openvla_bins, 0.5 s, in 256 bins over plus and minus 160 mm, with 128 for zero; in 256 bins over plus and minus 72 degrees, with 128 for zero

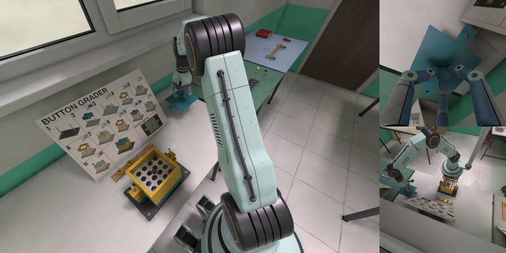R -41 -167 816, -6 60 80, -78 -53 34, 19, tips 0 -16 145, 16 10 146, -15 9 145. Base. Camera 631, 0 -64 -77

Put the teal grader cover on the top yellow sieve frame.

142 166 42 127 128 129 37 128 128 128 128 128 128 128 128 128 128 128 128
